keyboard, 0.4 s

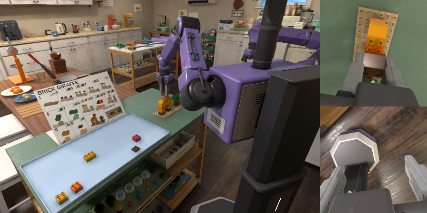R 501 327 1048, 0 100 0, 94 0 33, 94. L 22 475 1094, 0 100 0, -76 0 65, 31. Base. Camera 618, -1 46 89, 100 2 0

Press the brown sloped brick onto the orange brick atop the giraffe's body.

L> d1 f10 x9
